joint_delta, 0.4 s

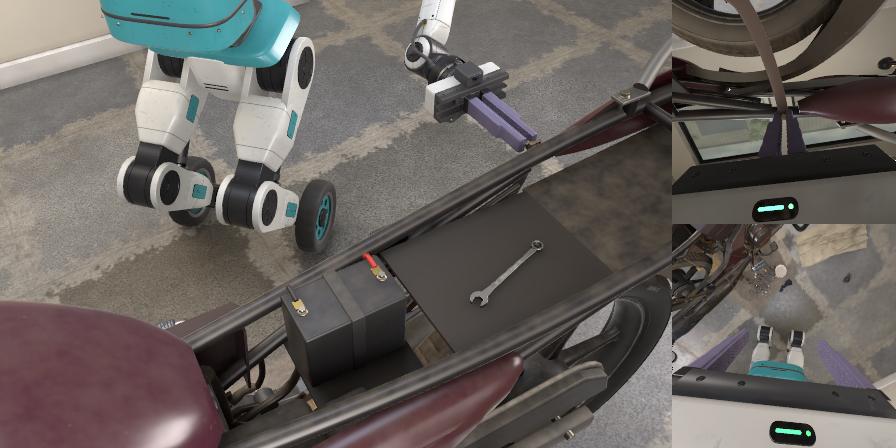R joints 151 2 -115 71 -27 97 -122, 372 10 1042, 0 0 -100, 0 -100 0, 128. L joints 88 125 -135 117 -56 -59 139, 285 702 763, 70 71 0, -71 70 2, 9. Torso joints 153. Camera 1054 698 1354, -65 -25 -72, -31 95 -5

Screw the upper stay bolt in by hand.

L381444547500521434099491
